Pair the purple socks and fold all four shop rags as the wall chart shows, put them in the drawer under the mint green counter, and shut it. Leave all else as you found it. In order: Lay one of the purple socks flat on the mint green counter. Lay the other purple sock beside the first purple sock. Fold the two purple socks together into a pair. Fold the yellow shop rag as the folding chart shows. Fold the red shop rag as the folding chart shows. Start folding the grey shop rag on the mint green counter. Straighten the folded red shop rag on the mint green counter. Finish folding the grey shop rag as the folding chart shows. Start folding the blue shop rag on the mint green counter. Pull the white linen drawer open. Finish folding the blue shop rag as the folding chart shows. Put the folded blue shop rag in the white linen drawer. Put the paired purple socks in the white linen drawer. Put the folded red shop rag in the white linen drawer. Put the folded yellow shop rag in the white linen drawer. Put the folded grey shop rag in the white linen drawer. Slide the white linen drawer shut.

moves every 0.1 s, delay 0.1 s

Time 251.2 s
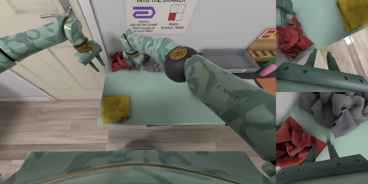C560 R493627367508599514585500448033e527552301 L446610348521598501439514422033e391549291 E500560

hold
R501502498500500499503
hold
hold
hold
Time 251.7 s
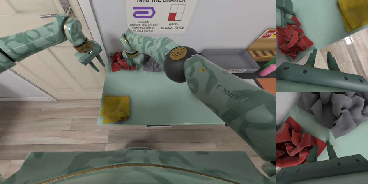C560 R493627366508599514586500448028e527552301 L446610348521598501439514422033e390549291 E500560

R501503499499500500490
R501503499499500500490
R500502499500500500495
R500502498500500500504
hold
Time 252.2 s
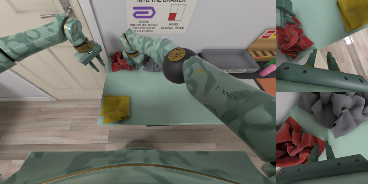C560 R494627367508599514586500448022e526553300 L446610348521598501439514422033e391549291 E500560

hold
hold
R501502499500500500491
hold
hold
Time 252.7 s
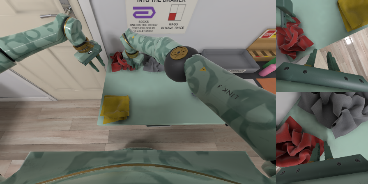C560 R493627367508599514585501448014e527552301 L446610348521598501439514422033e391549291 E500560

R501502499499500499503
R501502499499500499497
hold
hold
hold
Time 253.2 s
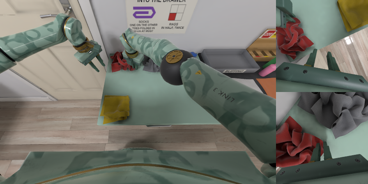C560 R494627367508599513585500448011e525554299 L446610348521598501439514422033e391549291 E500560

R501502499500500500496
hold
R501502498500500500504
hold
R501502499500500500495
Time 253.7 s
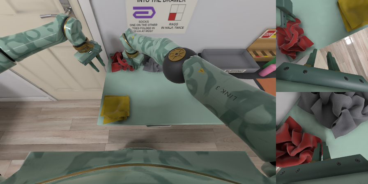C560 R494627366508599514585500448006e526553300 L446610348521598501439514422033e391549291 E500560

hold
hold
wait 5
R501502499500501501500 L501500500
R502501498499502503500 L501501501
R502500498499504507500 L502502502500500501500
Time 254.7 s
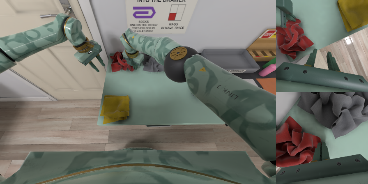C560 R494627366508599514585501448002e528552301 L446610348521598501439514422033e391549291 E500560

R503498497499506510500 L503503502
R504496496498508512500 L504503502500500502500
R503493496498509514500 L503504502
R503493497498510515500 L503504503500500502500
R503493497497511515500 L504505503500500502500
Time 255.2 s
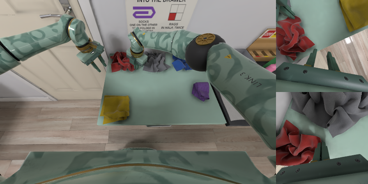C560 R495625365492599511578513438002e543547307 L447612349519598500438512422033e393550292 E500560

R504493497497511514500 L505505504500500502500
R504494496497510513500 L504505504500500502500
R504495496497510512500 L504504504500500503500
R504496497496510512500 L505504504500500503500
R504497497495511512500 L506504506500500503500
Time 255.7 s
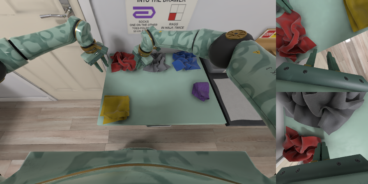C560 R497622364471595510560526424002e560547309 L449615352515599500438509422033e397550295 E500560

R505497496495512511500 L507505506500500504500
R505496496495512511500 L508505507501500505500
R505496496494511511500 L508505507501500505500
R504497496494510510500 L508506507500500505500
R504498497495509508500 L507506507500500504500
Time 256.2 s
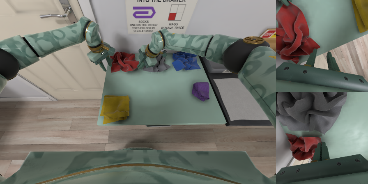C560 R499620362455589509537528412002e571551307 L453617355508600500437505422033e404550299 E500560

R502498497496507506500 L507505506500500503500
R502498498498504504500 L506506505500500503500
R500499499499502502500 L505507504500500503500
L505508504
L504507503501500501500
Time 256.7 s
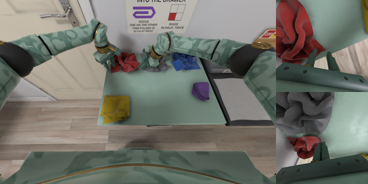C560 R500619361447584509525526407002e576553305 L456621358501600499437500422033e412551302 E500560

L503505502
L502503501
hold
hold
L500499499
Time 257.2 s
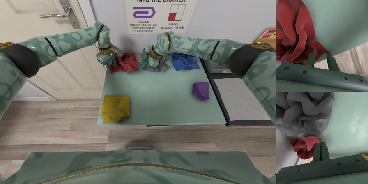C560 R500619361447585509525525407002e576553305 L458623360500600500437500422033e415552303 E500560

hold
L498502498
L497505497
L496507497
L496508497
L497508498
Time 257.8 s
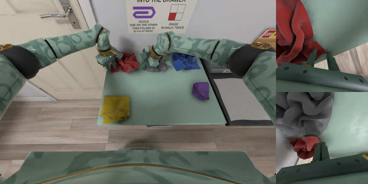C560 R500619361447585509525525407002e576553305 L456626359500600500437500422033e414553302 E500560

L499507499
L500506500
L500504500
hold
L500500499
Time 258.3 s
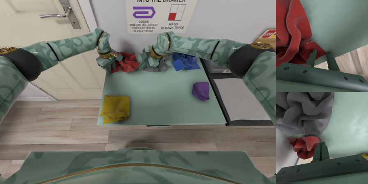C560 R500619361447585509525525407002e576553306 L456629359500600500437500422033e414555302 E500560

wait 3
L500501500
hold
hold
L500501499500500500492
hold
L500501500500500500503
hold
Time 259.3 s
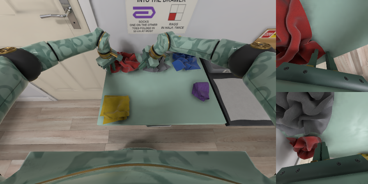C560 R500619361447585509525525407002e576553306 L456629359500600500437500422026e414555302 E500560

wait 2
L500501499500500500490
L500501499500500500490e500504499
L500501499500500500490e500504499
Le500503499
hold
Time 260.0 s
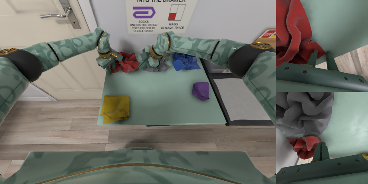C560 R500619361447585509525525407002e576553306 L456629359500600500437500422029e415556302 E500560

hold
L500501499500500500504
hold
L500501499500500500492
hold
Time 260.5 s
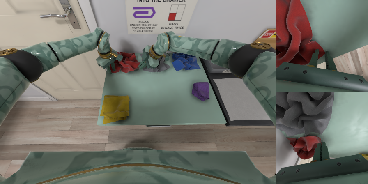C560 R500619361447585509525525407002e576553306 L456629359500600500437500422023e415556302 E500560

L500501499500500500503
hold
L500501500500500500491
L500501499500500500491
L500501499500500500505
